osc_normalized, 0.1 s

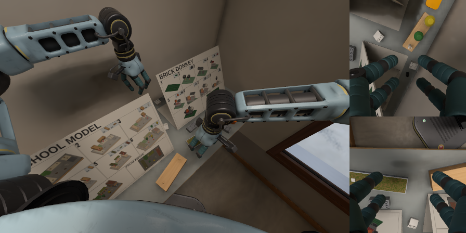R 340 -61 133, 0 0 -100, -78 62 0, 66, tips 19 -41 131, 19 41 131, -19 41 131, -19 -41 131. L 499 231 242, 7 -3 -100, 33 94 0, 26, tips 19 21 131, 19 -21 131, -19 -20 131, -19 21 131. Base. Camera 126 14 585, 58 10 -80, 17 -98 0

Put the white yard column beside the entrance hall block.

[0.000, 0.000, 0.000, 0.000, 0.000, 0.000, -0.19, 0.000, 0.000, 0.000, 0.000, 0.000, 0.000, 0.000, 0.000, 0.000, 0.000, 0.000, 0.000, 0.037, -0.008, -0.106, -0.014, -0.030, 0.027, 0.53, 0.000, 0.000, 0.000, 0.000, 0.000, 0.000, 0.000, 0.000, 0.000, 0.000, 0.000, 0.000, 0.000, 0.000, 0.000]
